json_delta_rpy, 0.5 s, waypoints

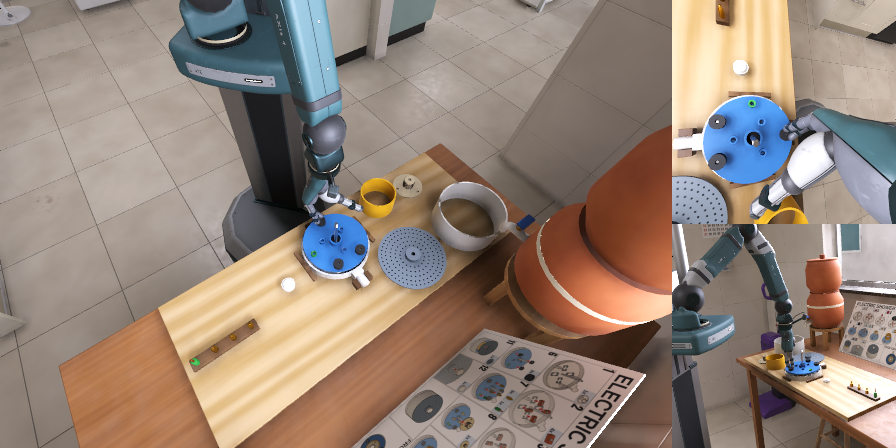R 327 337 115, -5 58 -81, 4 -81 -59, 96, tips 15 -12 123, 25 109 123, 7 105 126. Base. Camera 732 419 748, -51 -10 -86, -23 97 2

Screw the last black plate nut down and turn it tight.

{"arm": {"position": {"x": -30.9, "y": -14.2, "z": 2.4}, "rotation": {"roll": 1.0, "pitch": -0.9, "yaw": 47.0}, "thumb": {"thumb_x": -0.1, "thumb_y": -0.7, "thumb_z": -0.1}, "index": {"index_x": -1.5, "index_y": -2.7, "index_z": 0.9}, "middle": {"middle_x": -1.5, "middle_y": 15.5, "middle_z": -3.5}}}
